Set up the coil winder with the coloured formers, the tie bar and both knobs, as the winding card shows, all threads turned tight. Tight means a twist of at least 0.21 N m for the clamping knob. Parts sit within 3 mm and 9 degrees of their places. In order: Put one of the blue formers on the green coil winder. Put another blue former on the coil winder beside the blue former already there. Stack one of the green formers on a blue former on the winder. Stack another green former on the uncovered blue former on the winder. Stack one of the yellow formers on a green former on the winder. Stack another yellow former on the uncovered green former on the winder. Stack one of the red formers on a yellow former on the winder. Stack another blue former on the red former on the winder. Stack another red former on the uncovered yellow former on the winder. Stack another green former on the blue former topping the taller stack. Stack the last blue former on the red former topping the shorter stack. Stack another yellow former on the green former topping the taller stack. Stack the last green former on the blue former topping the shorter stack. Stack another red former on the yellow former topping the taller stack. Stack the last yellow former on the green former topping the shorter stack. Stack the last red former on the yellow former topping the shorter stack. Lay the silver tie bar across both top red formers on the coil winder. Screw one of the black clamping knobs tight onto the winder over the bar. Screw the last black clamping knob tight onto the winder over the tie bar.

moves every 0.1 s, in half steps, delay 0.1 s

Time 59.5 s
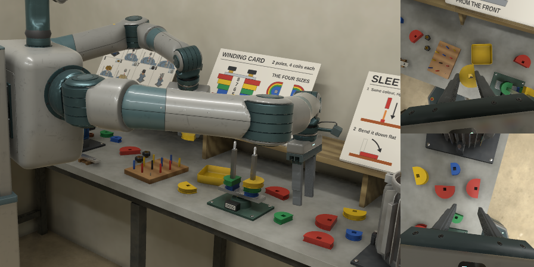C517 R580654602505600496443500418066e538576529 L500631676506596529597501476046e448557727

R542544451506498506500e498520492 L614444403499546497500e558480395
R535542458504498505500 L608450409499544497500e551484398
R526534469 L595464418499538497500e545494408
R517528480502500501500 L583482431499532497500e538504420
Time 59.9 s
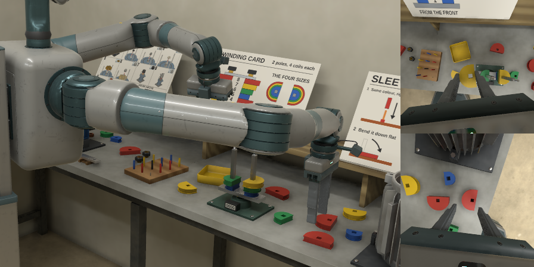C517 R588661594501600499445500417066e537580527 L518622661513596526588501453046e457554711

R510518487 L562500449499524497500
R504510493500500500500 L542514467499518497500
L524516480
hold
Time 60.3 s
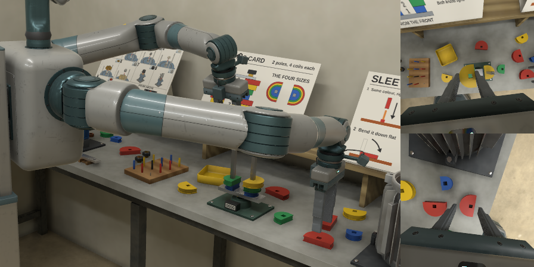C517 R591665591500600500445500417066e537581526 L530621652517596524580501440046e462554700

hold
hold
hold
hold
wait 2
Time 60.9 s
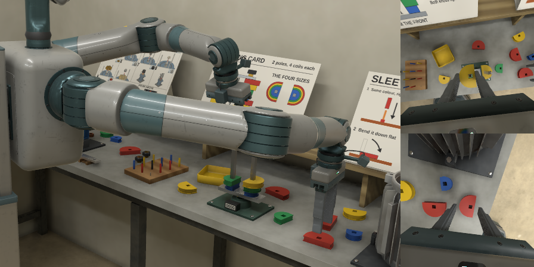C517 R591666591500600500445500416066e537581527 L531622650518596523579500439046e463555699

hold
hold
R496496502 L493498503
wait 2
R494496501
hold
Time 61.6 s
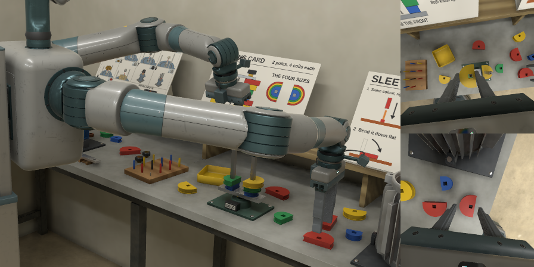C517 R590666591500600500445500416066e537581527 L531622651518596523579500439046e463555700

hold
hold
R497522501 L497506498500502500500
R499546502 L497514498
R497562501 L497524498
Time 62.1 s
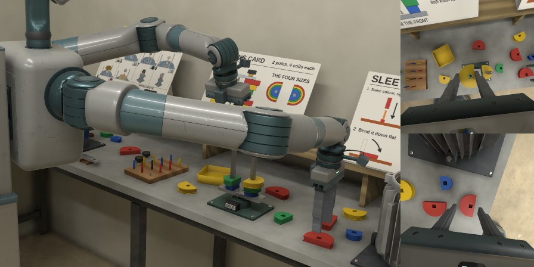C517 R590666591500600500445500416066e537581526 L531623651518596523579500439046e463556700

R500556500 L498532499
R498538499 L498538499
R497518501501500498460 L497542498
R497504501500500500460 L496550500
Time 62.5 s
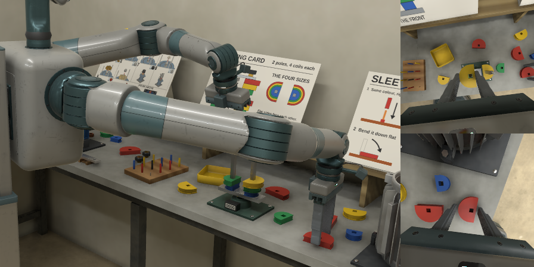C517 R591675591500600500445500416066e537585528 L531627651518596523578500438046e463558700

R496498502500500500460 L496560502
R497498501500500500490 L496578502
R497498501500500500490 L497592501e509554496
R497498501500500500490 L497598501
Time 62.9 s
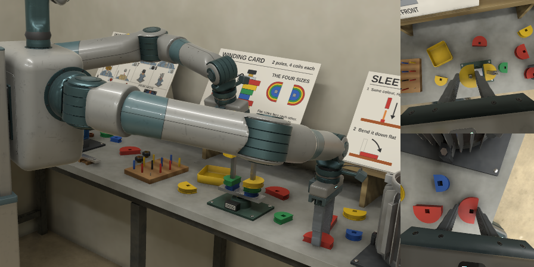C517 R590676591500600500445500416053e537585528 L531636650518596523578500438046e464564700

L497592501
L497570501
L497546501
L497524501
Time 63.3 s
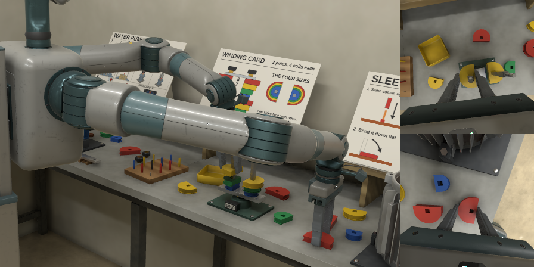C517 R590676591500600500445500416053e537585528 L531651650518596523578500438046e465572700

hold
hold
hold
L497498501500500500513
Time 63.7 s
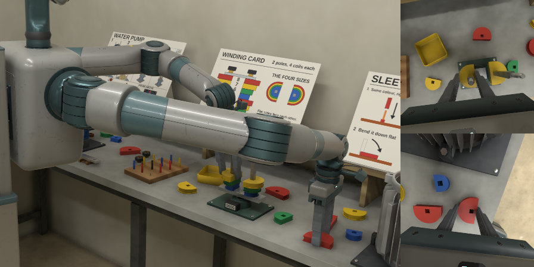C517 R590676591500600500445500416053e537585528 L531654650518596523578500438046e465574700

hold
hold
L497498501
R497494501 L497494501
R497478501 L497474501
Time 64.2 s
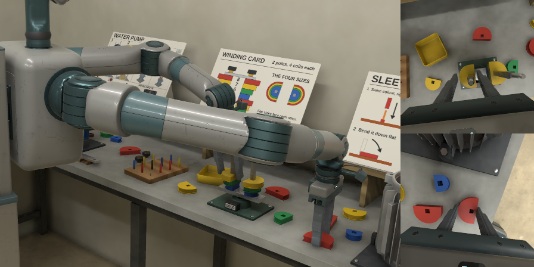C517 R590676591500600500445500416053e537585528 L531654650518596523578500438059e465574700

R495458504 L497448501
R488434509501494498500 L497412501
R478418517500488500500 L496380500e493428496
R466408528500478500500 L496354500
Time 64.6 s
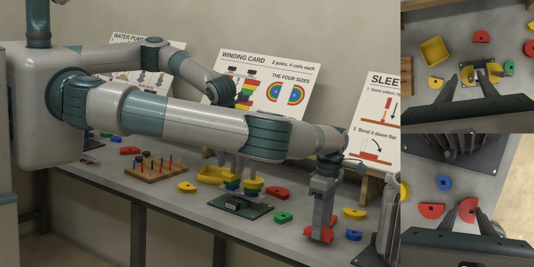C517 R590670592500600500446500416053e537584527 L531646651518596523578500438059e465571700

R456402541500470500500 L491342506
R444400552500462500500e504462512 L471356532499498502500
R436402562500456500500e506458518 L449384563499498502497
R430402567499454502500 L421428597496496502500
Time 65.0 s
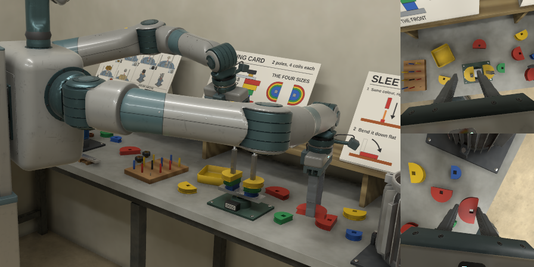C517 R583656598501600500460500408053e537579527 L530624652518596523579500438059e463557701

R426402570499452502500 L405466620495496504500
R426402570499450502500 L396496631495494504500e417500634
R427402568500450500500 L394512634495494504500e408508634
R428404566500450500500 L393520636495494504500
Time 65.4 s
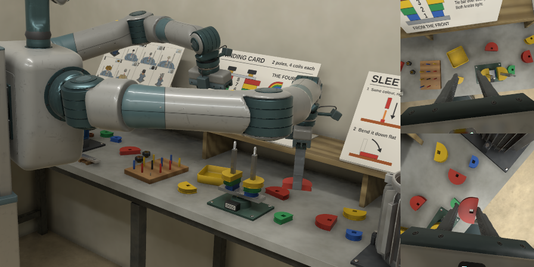C517 R573641609500600500485500401053e538572530 L516618670517596521580499440056e452552719

R427404568500450500500 L391522635497494505500
R424408570500450500500 L390522636496494507500
R423414572499448502500 L390522636496494507500
R419424574499446502500 L390520636494494506500e369526605
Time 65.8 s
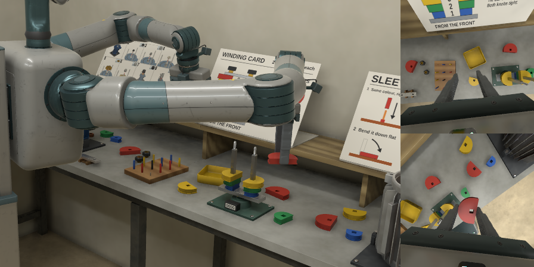C517 R562627619501600500512500401053e539566536 L500621691514597519582500442056e436555739

R416438579499442502500 L391520635495494504500e363526596
R411456584500440500500 L391520635495494504500e356528588
R409474587500438500500 L391522635495494504500e354530577
R410488585502440501500 L393522636495494504500e350532567
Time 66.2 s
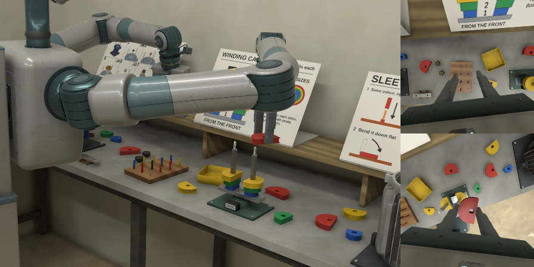C517 R549618632500600500542500409053e541561546 L484624712512598517583499445056e414559755

R416496579502442501500 L391522637495494504500e348528556
R425506571502448501500 L393522636495494504500
R434512561500454500500e504498566 L391520635
R446520549500464500500 L392520633498494503500
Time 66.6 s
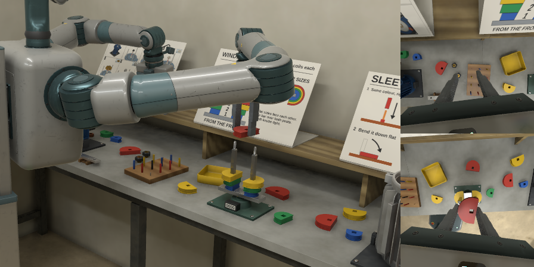C517 R537617644500600500567500426053e542559558 L468628733509599514585499447056e390563765

R458524538500472500500 L391520635498494503500
R473526525500482500500 L391520635495494504500
R484524514 L394520634495494504500
R492518505 L394520634495494504500e383524496
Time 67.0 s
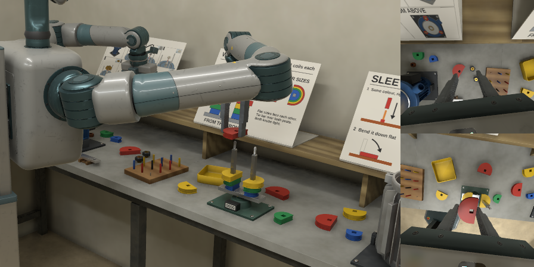C517 R530621650500600500578500437053e542560566 L451631754507599512586499450056e367568769

R496510500502498501500 L394520634496494502500e393520490
L392520633498494503500e400518487
L394524630498494503500e412518486
L404548617498496503500
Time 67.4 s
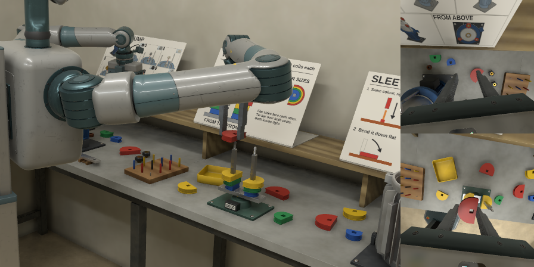C517 R530623651500600500578500438053e543561566 L435635775506599509588499452056e348572767

L420576599498496503500
L447604566
L471620536
L488616512
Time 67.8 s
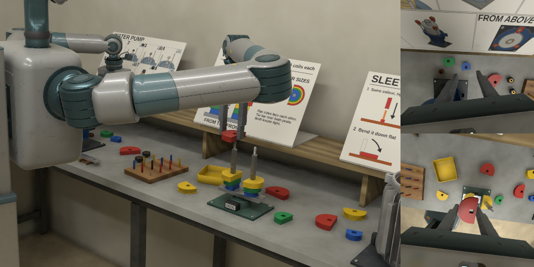C517 R530623651500600500578500438053e543561566 L423647790504600507589500454056e338576766

L496600500
L499574497501500498500
L499552497
L499530497
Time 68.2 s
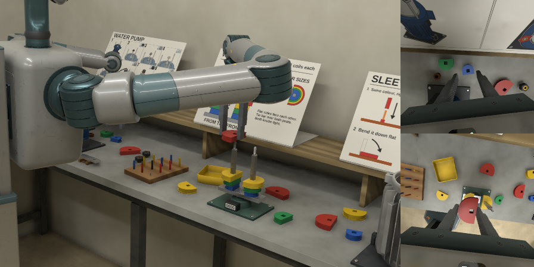C517 R530623651500600500578500438053e543561566 L422662791504600508589500454056e338581766

hold
hold
hold
L499498497
hold
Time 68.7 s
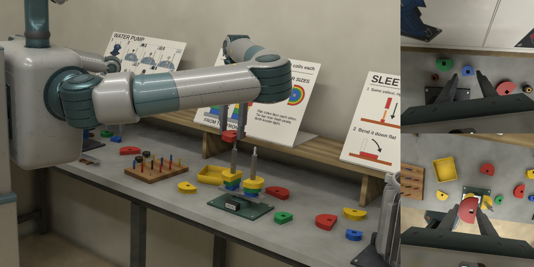C517 R530623651500600500578500438053e543561566 L422665791504600508589500454056e338583766

hold
hold
hold
R500500496 L502496497
R501500494 L503496495
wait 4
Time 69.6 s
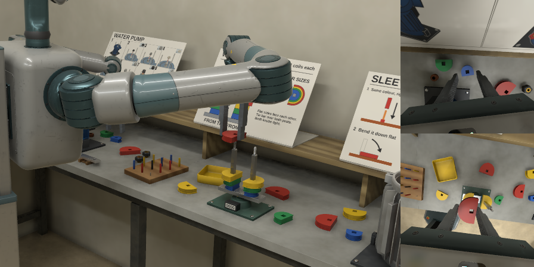C517 R530623650500600500578500438053e543561566 L423665791504600508589500454056e338583766

Le510488504
Le511480505
Re501504503 Le512470503
Le515466502
Le515462502
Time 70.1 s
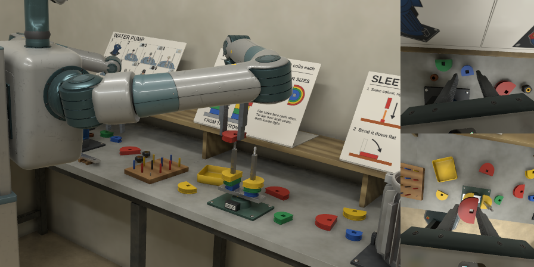C517 R530623650500600500578500438053e543561566 L423665791504600508589500454056e339580766

Le515460502
Le520460503
Le518460502
Le522460502
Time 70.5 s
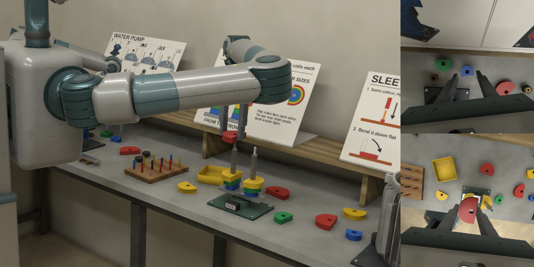C517 R530624650500600500578500438053e543562566 L423665791504600508589500454056e340574766

Le525456501
Le523456500
hold
hold
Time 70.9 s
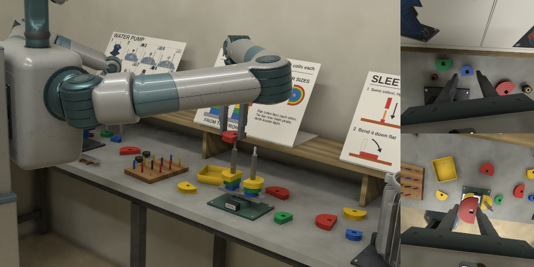C517 R530623650500600500578500438053e543562566 L423665791504600508589500454056e342568766

hold
hold
hold
R501506498 L500522496e510514504
R501514498 L501546494e515536507
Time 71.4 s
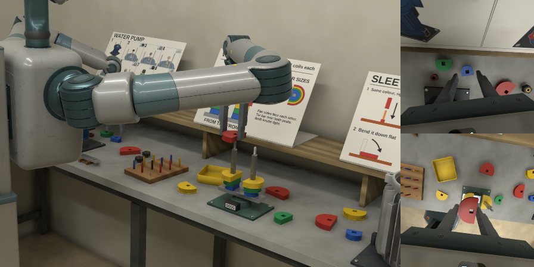C517 R530623650500600500578500438053e543562566 L423665791504600508589500454056e343566766

R501526498 L501560494e512550507
R500532500 L500556496e510550506
R500538500 L499538497e507536504
R499542497 L499518497500500500460
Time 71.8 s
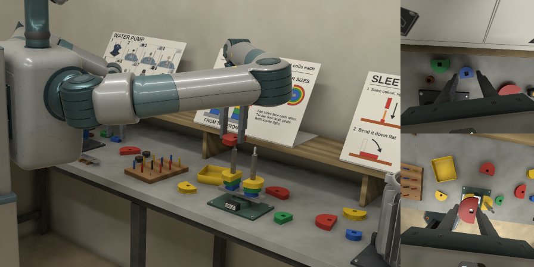C517 R530627651500600500578500438053e543563566 L423673791504600507589500454056e344572767

R498546496 L499504497501500498460
R500552496 L499498497500500500460
R499566497 L499498497500500500490
R499576497e503538507 L501498498500500500490
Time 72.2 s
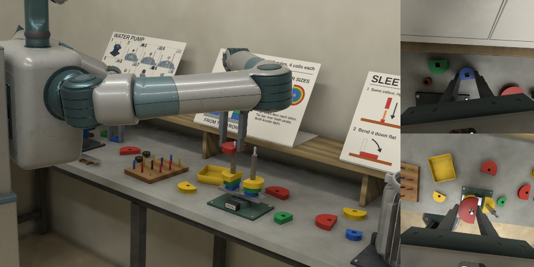C517 R530634651500600500578500438053e543567566 L423676791504600508589500454043e344574767

R499580497e503540507 L501498498500500500490
R499576497e502538508
R499558497e501528506
R499540497e500520507
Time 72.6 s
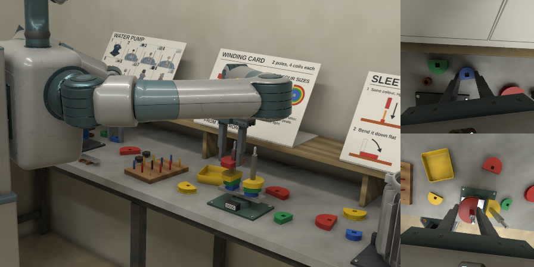C517 R530646651500600500578500438053e544573567 L423676791504600507589500454043e344574767

R499520497e501510503
Re501510503
hold
hold
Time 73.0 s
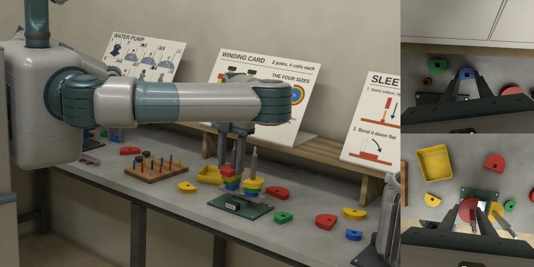C517 R530651651500600500578500438053e544575567 L423676791504600507589500454043e344574767

hold
L499498497
R499498497500498500512
hold
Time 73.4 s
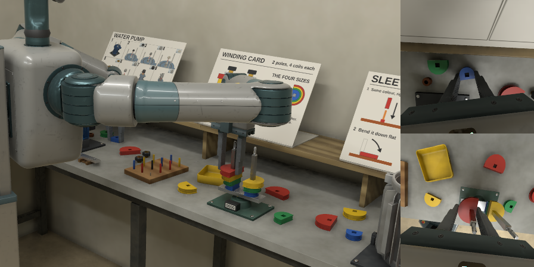C517 R530651651500600500578500438053e544576567 L423676791504600507589500454043e345573767

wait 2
R499496497 L500496496
R499478497 L508478486500498500500e500508500
R499454497 L519460474500494500500e500506500
R499424497 L541446445500486500500
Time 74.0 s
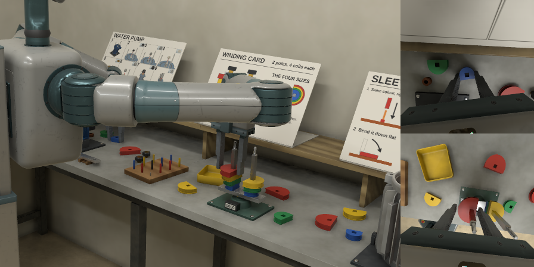C517 R530650651500600500579500439065e544575566 L423675790504600507589500455043e345573767

R499398497500502500500 L560442417500478500500
R506380494500508500500e493436503 L582444391502472501500
R512374491500516500500e492432497 L594446375502466501500
R528386485500534500500e491436488 L602448366500464500500
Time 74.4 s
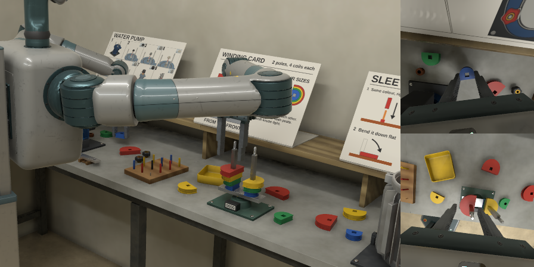C517 R530637651500600500578500438065e544569566 L431667780503600508593500463043e348573768

R541408476500552500500 L604448362500462500500
R557440469500574500500 L605448360498462499500e634462496
R570468463500588500500 L605448360498462499500e641460489
R578488461500598500500 L605450360498462499500
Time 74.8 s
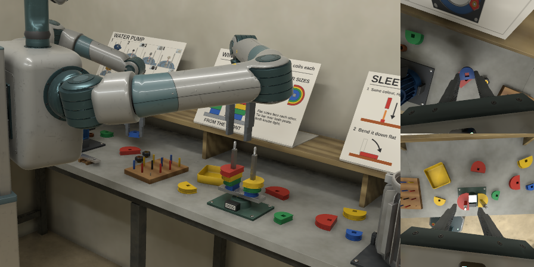C517 R536622648500600500562500421065e542560563 L447660760501600509598500482043e366567768

R582500459500600500500 L603450359500462500500
R582510459500602500500 L602450361500462500500
R582522459500602500500 L602450361500462500500e654464452
R581538461500602500500 L602450361498462499500e651462443
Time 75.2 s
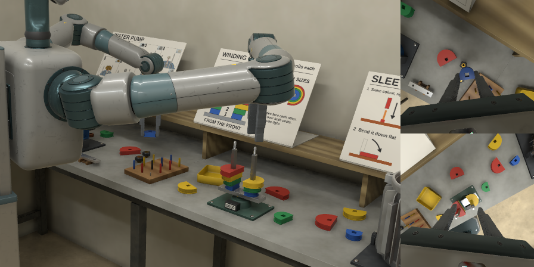C517 R548621642500600500514500401065e542560557 L464652739500600509600500502043e388561765

R578552461498600499500 L604448362498462499500e650464433
R578562461498598499500 L604448362498462499500e646466423
R578566461499598497500 L604448362500462500500e642468414
R577566463501598498500 L602450361501464498500e636470405
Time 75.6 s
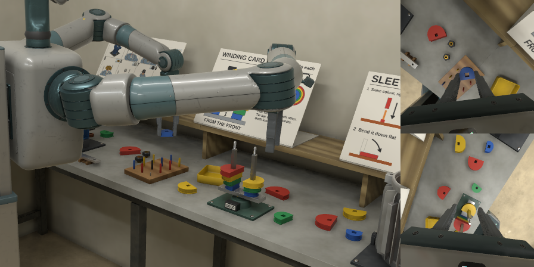C517 R561628636499600500461500408065e542563553 L480644718498600509597500523043e411555756

R578566461501598498500 L602450361501464498500e631474398
R577568463501598498500 L602450361499464497500e624476391
R577566463499598497500 L601450363498462499500e616478384
R577568463499600497500 L601450363498462499500
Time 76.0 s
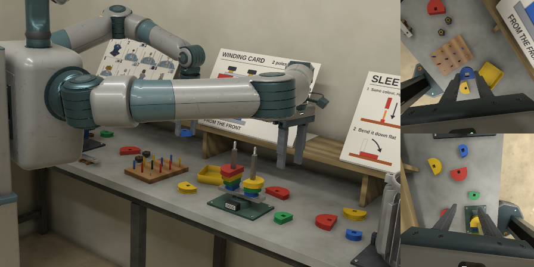C517 R573639631499600500420500440065e543568551 L496637696496600509591500541043e432550740

R577566463499598497500 L600450364498462499500
R574564464501596498500e504530517 L600450364501462498500e600492362
R570562466501592498500 L600450364501464498500e593496353
R564560469500586500500 L594452370501466498500e580494352
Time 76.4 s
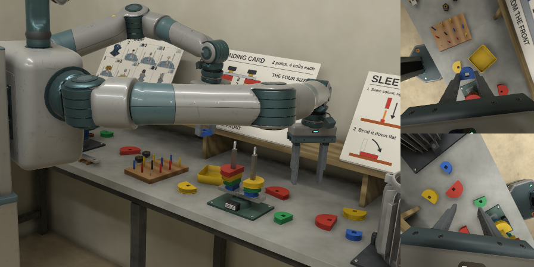C517 R586649625500600500401500489065e543573551 L513629676494600507581501559043e449547721

R557556472501576498500 L588458380499468497500
R547552477499562497500 L575468398499472497500
R538548481499550497500 L561480416499476497500
R526542488498534499500 L543494437499482497500
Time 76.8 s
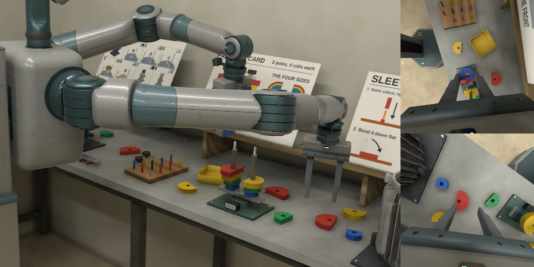C517 R596659620499600501405499531065e543577554 L527623656493600506569500572043e460547699

R516534493500522500500 L529502457499488497500
R507522497500512500500 L515506476
hold
hold
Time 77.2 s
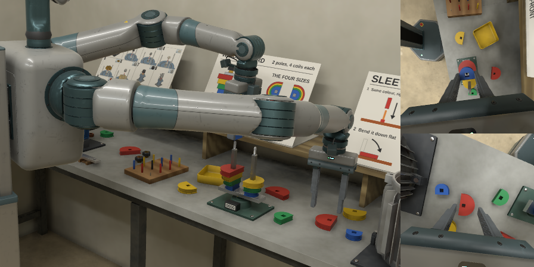C517 R599665619499600500411499546065e544581556 L534623648493600506563500578043e465549689

hold
hold
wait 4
R494494501 L493498503
R493494503
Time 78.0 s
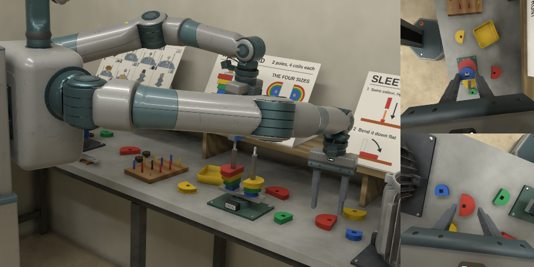C517 R600666619499600500412499547065e544581556 L534623648493600505563500578043e465550688

hold
hold
hold
hold
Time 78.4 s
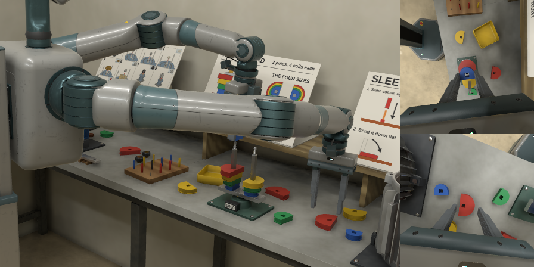C517 R599666619500600500412500547065e544581556 L534623648493600505563500578043e465550689

R497522501 L497506501500498500500
R496546502 L497514498
R496562502 L498526499
R499556502 L498534499e508518491
R497536501 L497538501e508522495
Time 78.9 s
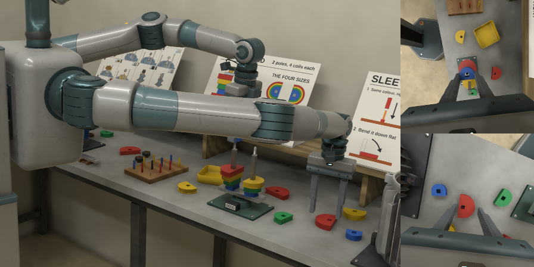C517 R599671619499600500412499547065e544584557 L534625648493600505562500578043e465551689

R497518501501500498460 L496542500e508524495
R496504500499500497460 L494550501
R496500500499500497460 L496562502
R496500500500500500490 L496576502
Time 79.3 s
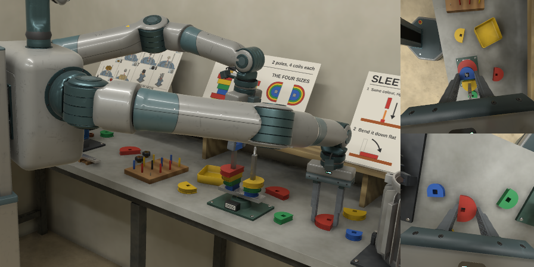C517 R599676619500600500412500547053e544586558 L534632648493600505562500579043e466554689

R497500501500500500490 L496582502
R497500501500500500490 L497570501
L497548501
hold
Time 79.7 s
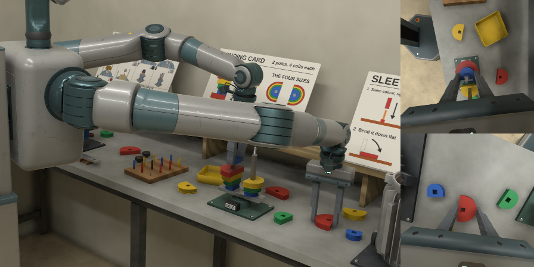C517 R599676619500600500412500547053e544586558 L534643648493600505562500579043e467561690

hold
hold
hold
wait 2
L497500501500500500512
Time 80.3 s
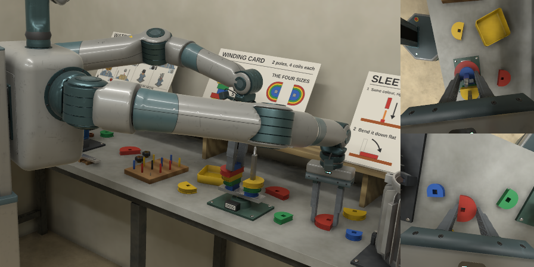C517 R599676619500600500412500547053e544586558 L534647648493600505562500579043e467563690

hold
hold
hold
R496490500500498500500 L496484500e501488491
